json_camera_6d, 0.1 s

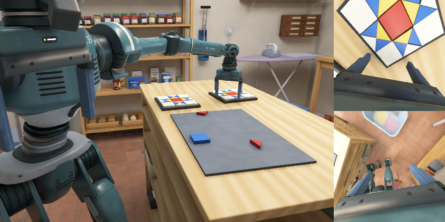R -151 15 337, 2 94 33, -54 29 -79, 110. L 295 -80 1242, 2 95 33, 85 16 -50, 100. Base. Camera 376, -2 -94 -33
{"right": {"position": [-0.151, 0.015, 0.337], "rotation": [0.844, 0.165, -0.511, -0.537, 0.287, -0.793], "gripper": 0.110}, "left": {"position": [0.295, -0.080, 1.242], "rotation": [0.527, -0.285, 0.800, 0.849, 0.159, -0.503], "gripper": 0.100}, "base": [0.000, 0.000, 0.000]}

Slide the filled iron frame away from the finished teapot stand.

{"right": {"position": [-0.151, 0.015, 0.337], "rotation": [0.844, 0.165, -0.511, -0.537, 0.287, -0.794], "gripper": 0.110}, "left": {"position": [0.290, -0.115, 1.235], "rotation": [0.386, -0.308, 0.870, 0.922, 0.112, -0.370], "gripper": 0.090}, "base": [0.000, 0.000, 0.000]}
